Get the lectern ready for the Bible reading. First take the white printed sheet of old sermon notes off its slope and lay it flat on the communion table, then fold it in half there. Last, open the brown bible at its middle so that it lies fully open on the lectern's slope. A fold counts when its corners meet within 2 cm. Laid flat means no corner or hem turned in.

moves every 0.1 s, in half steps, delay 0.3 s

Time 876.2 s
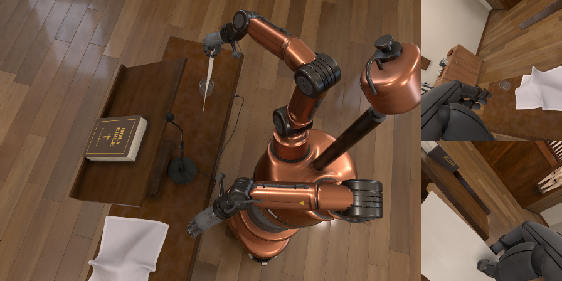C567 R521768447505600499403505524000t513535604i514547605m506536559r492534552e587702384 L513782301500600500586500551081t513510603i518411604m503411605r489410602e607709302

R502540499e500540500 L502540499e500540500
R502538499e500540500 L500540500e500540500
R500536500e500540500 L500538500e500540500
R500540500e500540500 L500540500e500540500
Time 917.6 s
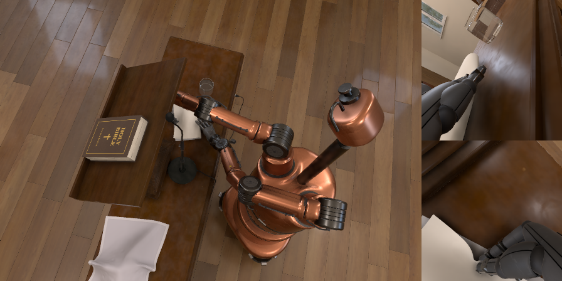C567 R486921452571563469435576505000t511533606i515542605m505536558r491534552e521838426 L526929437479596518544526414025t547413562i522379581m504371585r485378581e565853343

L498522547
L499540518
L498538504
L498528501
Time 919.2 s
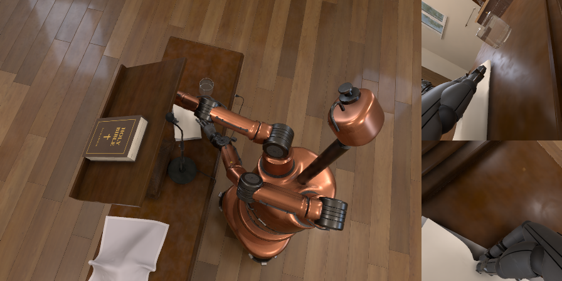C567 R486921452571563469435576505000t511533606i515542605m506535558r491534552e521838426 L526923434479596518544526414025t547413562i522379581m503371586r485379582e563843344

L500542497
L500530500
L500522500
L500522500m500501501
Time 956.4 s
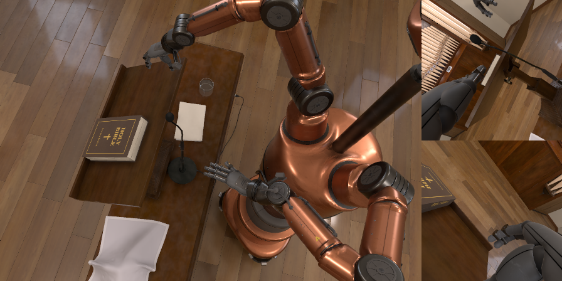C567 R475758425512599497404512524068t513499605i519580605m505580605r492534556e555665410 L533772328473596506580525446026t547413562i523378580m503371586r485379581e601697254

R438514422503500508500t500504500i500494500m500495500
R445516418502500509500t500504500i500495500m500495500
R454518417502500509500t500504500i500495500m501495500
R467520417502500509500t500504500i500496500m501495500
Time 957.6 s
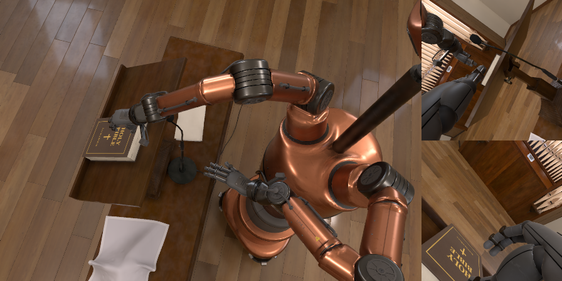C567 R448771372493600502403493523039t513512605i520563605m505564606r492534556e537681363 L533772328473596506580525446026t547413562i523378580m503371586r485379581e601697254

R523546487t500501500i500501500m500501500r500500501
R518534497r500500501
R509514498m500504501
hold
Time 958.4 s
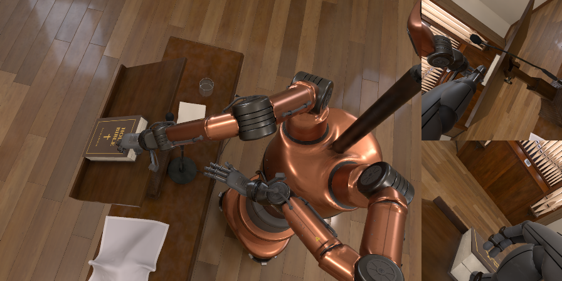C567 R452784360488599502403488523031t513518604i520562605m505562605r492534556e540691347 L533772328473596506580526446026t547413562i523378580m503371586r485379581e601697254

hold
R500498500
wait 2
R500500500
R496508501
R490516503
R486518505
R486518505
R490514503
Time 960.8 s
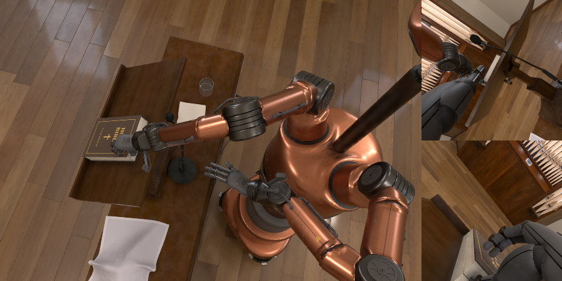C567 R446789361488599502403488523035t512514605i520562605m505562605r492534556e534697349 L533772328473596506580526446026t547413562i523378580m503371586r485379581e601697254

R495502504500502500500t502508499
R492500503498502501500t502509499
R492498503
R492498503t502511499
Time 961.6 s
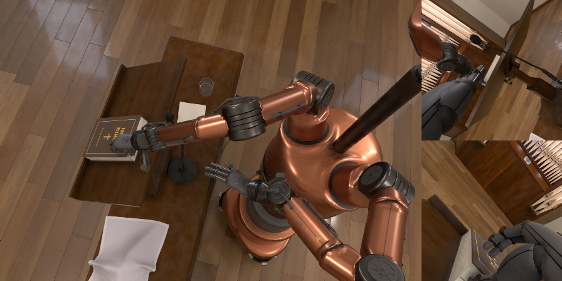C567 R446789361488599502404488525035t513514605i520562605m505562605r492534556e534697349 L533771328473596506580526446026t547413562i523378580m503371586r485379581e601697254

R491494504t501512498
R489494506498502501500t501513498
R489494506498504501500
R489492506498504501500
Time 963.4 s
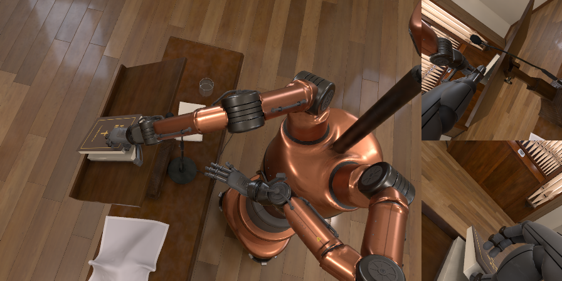C567 R442783364488599498406489533032t513517604i520562605m505562605r492534556e533694353 L533771328473596506580526446026t547413562i523378580m503371586r485379581e601697254

R485474527494518512500
R485472529494522515500t502512498
R487472532494526515500t501511498
R488472537494528515500
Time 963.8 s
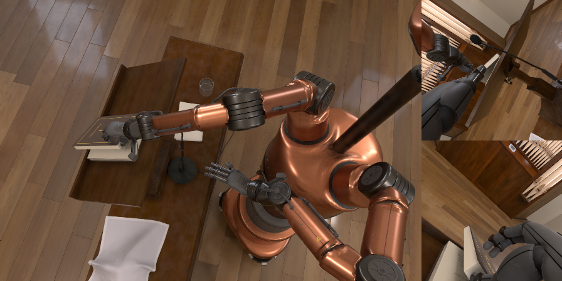C567 R440778367484599495410487541031t513518604i520562605m505562605r492534556e534693354 L533771328473596506580526446026t547413562i523378580m503371586r485379581e601697254

R489474538492528513500t501508499
R490476540494528512500
R493478540493528510500t501507499
R497480542492530509500t500506499
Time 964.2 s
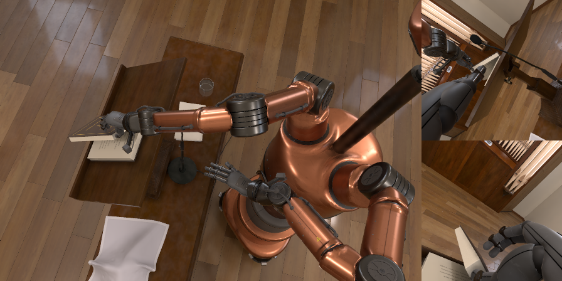C567 R438771373473596494420481557029t513521604i520562605m505562605r492534556e536693349 L533771328473596506580526446026t547413562i523378580m503371586r485379581e601697254

R497480545493530508500t500505499
R498484544495530506500t500504499
R501486544492532506500
R501488544491532504500t501504499
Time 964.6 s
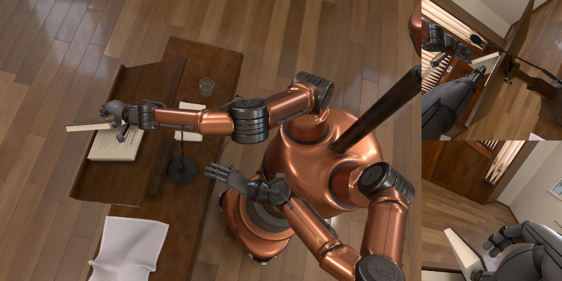C567 R437766381465593495435479573028t513521604i520562605m505562605r492534556e537695346 L533771328473596506580526446026t547413562i523378580m503371586r485379581e601697254

R502490546492532503500t501503499
R505492546491534502500t502503500
R507496545490534500500t502503500
R507498542490532500500t502502500
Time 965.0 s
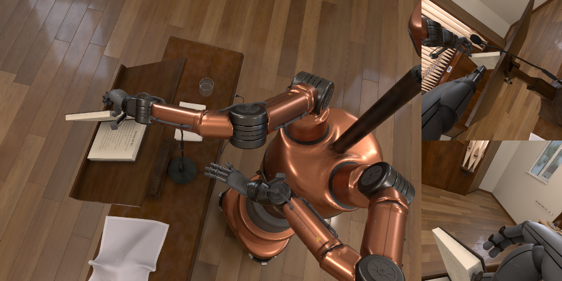C567 R437762390461592498453482587029t512520604i520562605m505562605r492534556e536698345 L533771328473596506580526446026t547413562i523378580m503371586r485379581e601697254

R507500540492528499500t502502500e485504517
R508502537492526499500
R507504532492522499500t502501500
R503504520494514499500
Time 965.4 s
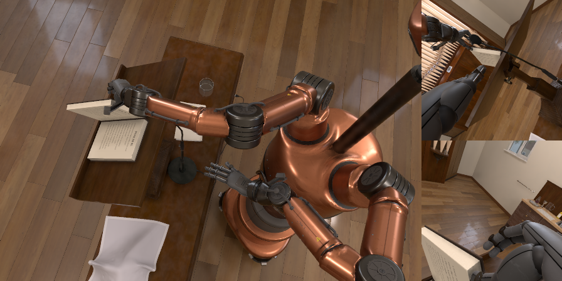C567 R439760399460592501475488596030t512519604i520562605m505562605r492534556e534700346 L533771328473596506580526446026t547413562i523378580m503371586r485379581e601697254

R499504508t502500500
hold
Rt502500500
R498502501t502496500i500503500m500503500
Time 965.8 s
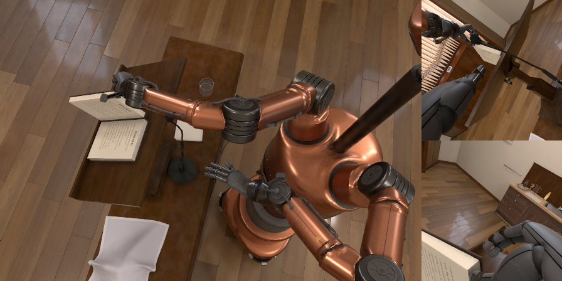C567 R441760405461592501490494599030t512519604i520562605m505562605r492534556e532699350 L533772328473596506580526446026t547413562i523378580m503371586r485379581e601697253

R507498502t502495500
R511492502t502492500i500505500m500505500
R508492491t500495500
R501496482t499494500i500505500m500505500
R495500476502498499500m500504500
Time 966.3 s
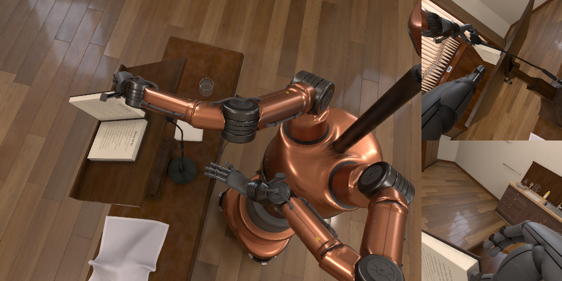C567 R442760405461592501490494599035t514516604i520564605m505564605r492534556e532699350 L533772328473596506580526446026t547413562i523378580m503371586r485379581e601697253

R493504478i500503500
R489512486m500502500
R485518497
R482520503
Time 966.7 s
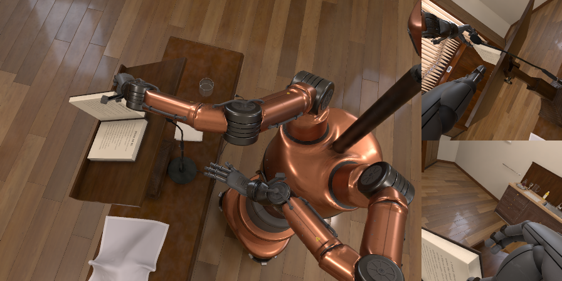C567 R442759402461592502490494599047t513510604i520569605m505569605r492534556e533699348 L533772328473596506580526446026t547413562i523378580m503371586r485379581e601697253

R485518507t499502500i500499500m500499500
R494512512497504502500t500508500i500496500m500497500r500500499
R502504516494508502500t500505500i500495500m500495500r500500499
R506500518494510502500t500502500i500499500m500499500r500500499
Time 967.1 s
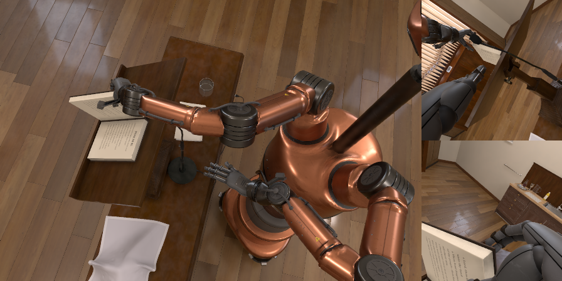C567 R439763400461592502489493599049t513508604i520570605m505570605r492534556e531703348 L533772328473596506580526446026t547413562i523378580m503371586r485379581e601697253

R507498520492510503500t500511499i499494500m500494499r500500499
R509500521492512503500t500503500i500496500m500495500r500500501
R510502523490514503500t500509499i500495500m500495499r500500499
R507504522490516503500t501519495i499489498m500489497r500500498
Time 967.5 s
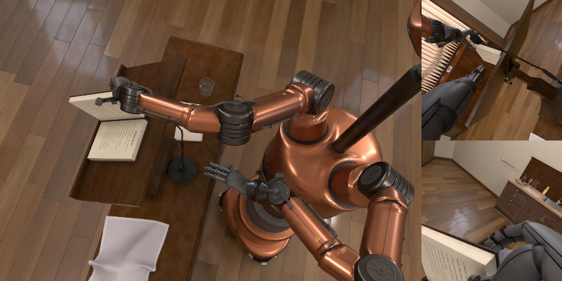C567 R438764403460592501494497600041t513513604i520566605m505567605r492534555e529704350 L533772328473596506580526446026t547413562i523378580m503371586r485379581e601697253

R508504524488518504500t503531488i498483495m499484494
R513506530485522504500i498484496m499486495r500500498
R518510537481528505500t502518494i499487497m500492498r500500498
R523512540478532504500t500509498i500491499m500496500r500500498
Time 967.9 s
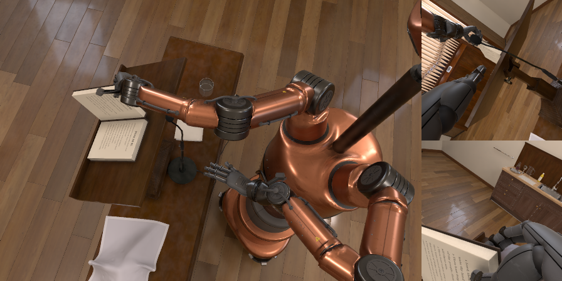C567 R440765408458591499505504600025t513523603i520561605m505560604r492534554e528703353 L533772328473596506580526446026t547413562i523378580m503371586r485379581e601697253

R523516537477532503500t500500501i501496500m501499501r500500498
R523520537478532501500t499496501i500497500m500501501r500500498
R524520532478530501500t499496501i500498499r500501498
R525522529477528500500t499497500m500501500r500501499
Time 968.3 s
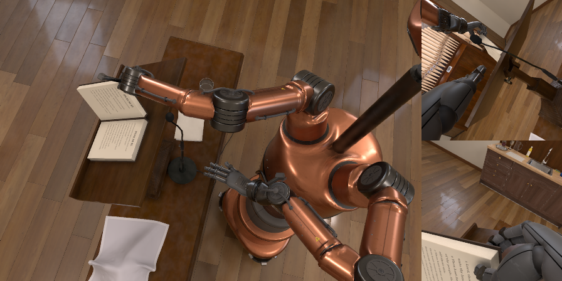C567 R443767415454589495524518595018t513527603i519560605m505557604r492534551e526701359 L533772328473596506580526446026t547413562i523378580m503371586r485379581e601697253

R526524528479528499500t500498500m500501500r500501501
R528526527480528497500t500496500i500499500m500502500r500499506
R529528525479528499500i500499500
R527528522479526499500
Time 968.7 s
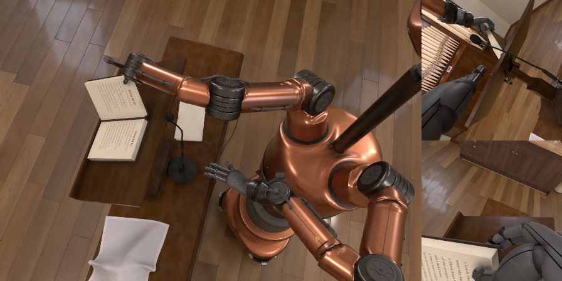C567 R448772423452587491545533583023t513523604i520560605m505558605r492535549e523700366 L533772328473596506580526446026t547413562i523378580m503371586r485379581e601697253

R527530519479526496500t500498501r500500502
R528530517479524496500i499497500
R525528513480524497500
R524526509480522497500i499496500
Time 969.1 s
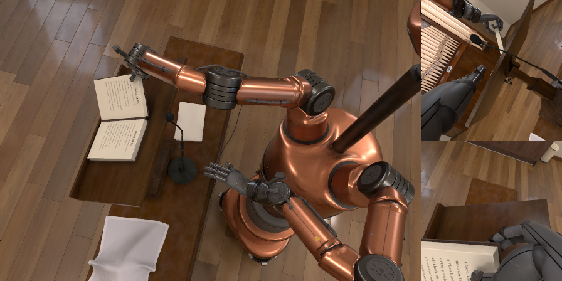C567 R454778428451586488561544566028t512520604i520561605m505560605r492534555e521701373 L533772328473596506580526446026t547413562i523378580m503371586r485379581e601697253

R522524506482518496500
R520522503485514497500i500496499m500499500
R517518502488514497500i500496499
R513514500489512496500i500496499
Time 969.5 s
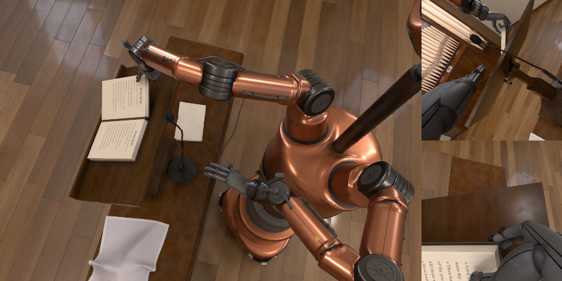C567 R460785431450585484572551546030t512519605i520561606m505560605r492534556e519702380 L533772328473596506580525446026t547413562i523378580m503371586r485379581e601697253

R510512500490508497500i499496499
R507506500494504499500
Ri499496499
hold
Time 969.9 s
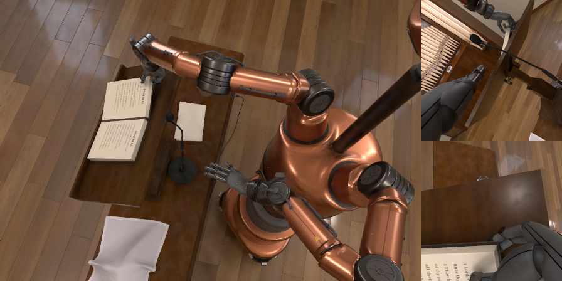C567 R463789432451585480578553533029t512518605i520560606m505560605r492534556e518703385 L533772328473596506580525446026t547413562i523378580m503371586r485379581e601697253

hold
R508492504t500498500i499500500m500503501
R516486511t500495500i500503500m500506500
R518480517t500495500i500505500
R518478517i500504500
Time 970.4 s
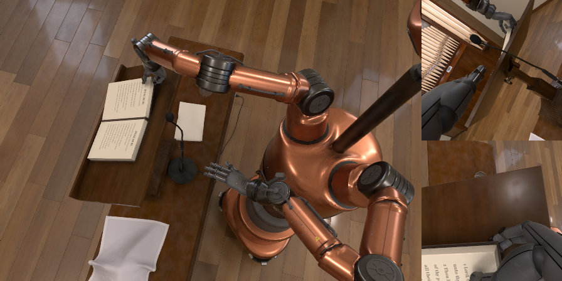C567 R464790432450584479579554530028t512518605i520560605m505560605r492534556e518703386 L533772328473596506580525446026t547413562i523378580m503371586r485379581e601697253

R519478518i500502500e507486500
R519476518
R518468517503498500500
R516454518504496499500
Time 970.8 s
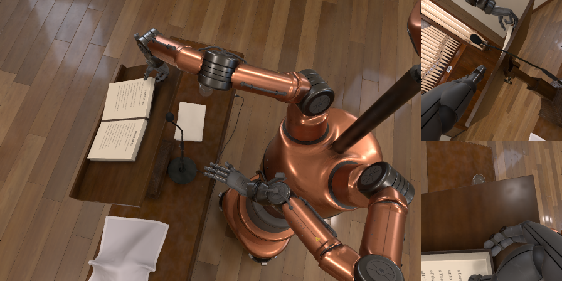C567 R467787434450584479578554530039t512514605i520565605m505566605r492534556e520700387 L533772328473596506580526446026t547413562i523378580m503371586r485379581e601697253

R509434521503496500500
R504416525
R499406526
R498412524
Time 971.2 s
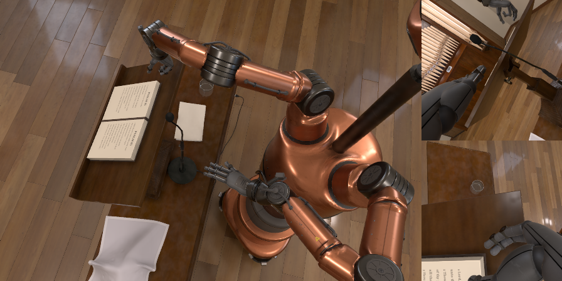C567 R471780438451584479578553532040t512514605i519566605m505566605r492534556e522695387 L532772328473596506580525446026t547413562i523378580m503371586r485379581e601697253

R498446514
R499482506
hold
hold
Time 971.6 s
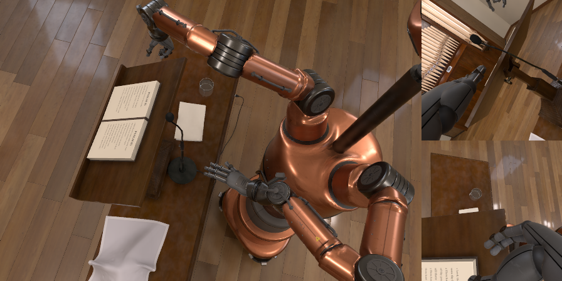C567 R471761444450584479578554533040t512514605i519566605m505566605r492534556e526688390 L533772328473596506580526446026t547413562i523378580m503371586r485379581e601697253

hold
R502498499
hold
hold
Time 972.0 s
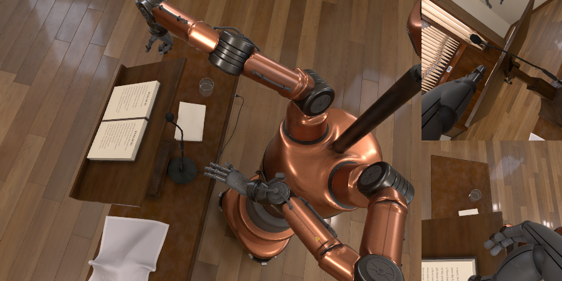C567 R471759444451584479578553533040t512513605i519566605m505566605r492534556e527687391 L533772328473596506580525446026t547413562i523378580m503371586r485379581e601697253

R500500500
hold
hold
hold
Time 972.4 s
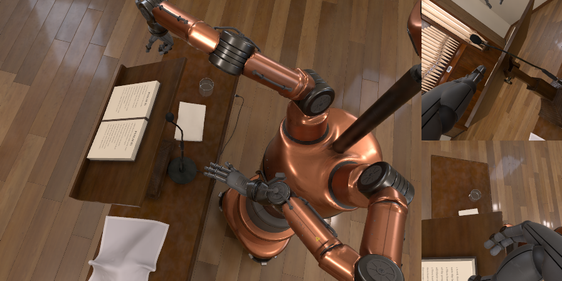C567 R471758444451584479578554533040t512513605i519566605m505566605r492534556e527687391 L533772328473596506580526446026t547413562i523378580m503371586r485379581e601697253

hold
hold
hold
hold
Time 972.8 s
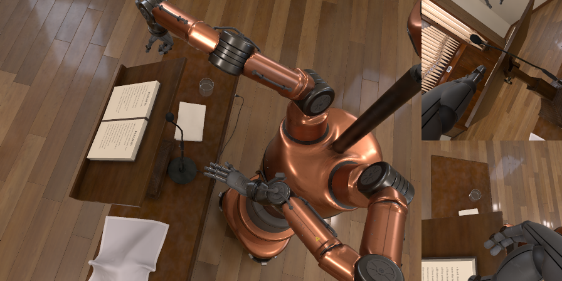C567 R471758444451584479578554533040t512513605i519566605m505566605r492534556e527687391 L533772328473596506580526446026t547413562i523378580m503371586r485379581e601697253

hold
hold
hold
hold
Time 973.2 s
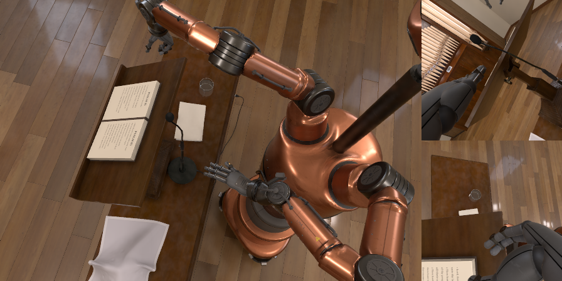C567 R471758444451584479578554533040t512513605i519566605m505566605r492534556e527687391 L533772328473596506580526446026t547413562i523378580m503371586r485379581e601697253

done
